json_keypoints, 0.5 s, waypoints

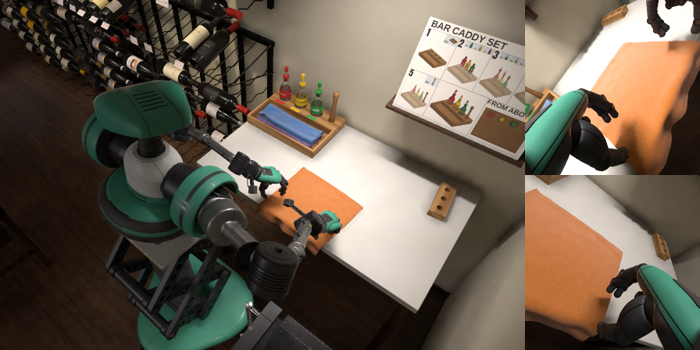R 342 -423 61, 5 0 -100, 99 -17 5, 46, tips 15 16 124, 24 77 125, 7 78 125, -10 40 66, -21 39 59. L 360 -191 65, 5 -4 -100, -82 57 -6, 47, tips 15 -16 125, 24 -77 126, 6 -78 125, -10 -40 66, -21 -39 60. Base. Camera -304 -698 1169, 49 41 -77, 63 -77 -1
{"right": {"points": [336.2, -423.6, 181.1, 309.1, -418.0, 59.7, 374.4, -429.0, 62.7], "thumb": [14.9, 16.2, 124.4], "index": [23.8, 77.2, 125.5], "middle": [6.7, 77.7, 125.2], "ring": [-9.6, 39.9, 66.2], "little": [-21.1, 38.8, 59.4]}, "left": {"points": [353.9, -187.0, 184.8, 332.8, -172.3, 62.9, 387.4, -210.4, 67.2], "thumb": [15.1, -15.8, 124.5], "index": [23.7, -77.2, 125.6], "middle": [6.4, -77.7, 125.3], "ring": [-10.2, -39.9, 66.0], "little": [-21.0, -39.2, 59.9]}, "base": [0.0, 0.0, 0.000]}

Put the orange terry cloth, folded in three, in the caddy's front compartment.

{"right": {"points": [365.2, -424.8, 153.6, 333.4, -420.5, 33.4, 399.0, -426.3, 33.9], "thumb": [14.8, 16.5, 124.4], "index": [23.8, 77.0, 125.4], "middle": [6.8, 77.6, 125.3], "ring": [-9.7, 39.8, 66.2], "little": [-21.5, 38.8, 59.3]}, "left": {"points": [385.5, -195.2, 155.2, 352.3, -192.0, 35.2, 419.0, -196.6, 35.2], "thumb": [15.2, -15.9, 124.6], "middle": [6.4, -77.6, 125.3], "ring": [-10.3, -39.8, 65.9], "little": [-20.6, -39.3, 60.0]}, "base": [-0.1, 0.0, 0.000]}
